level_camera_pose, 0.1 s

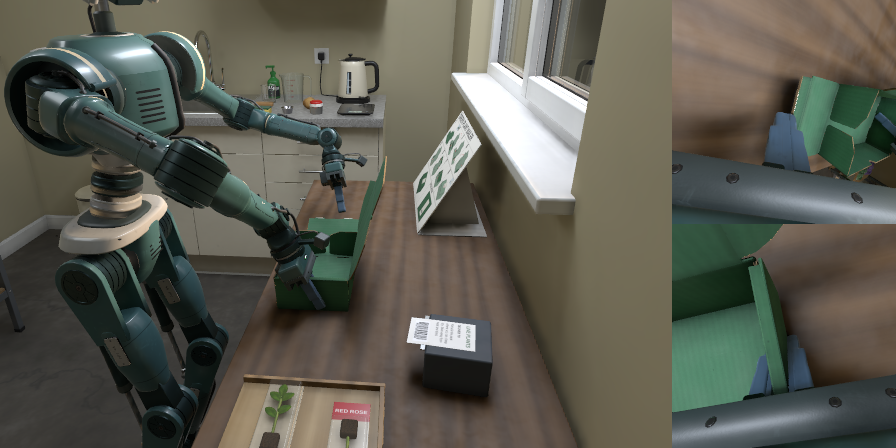R -46 595 916, 45 89 -5, -12 0 -99, 9. L 6 550 1327, 15 80 -58, -11 -57 -81, 0. Base. Camera 618, -1 41 91, 100 2 0
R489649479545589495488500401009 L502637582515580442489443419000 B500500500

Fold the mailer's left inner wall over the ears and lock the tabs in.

R489649479546589495488500401006 L502638582516580442489443419000
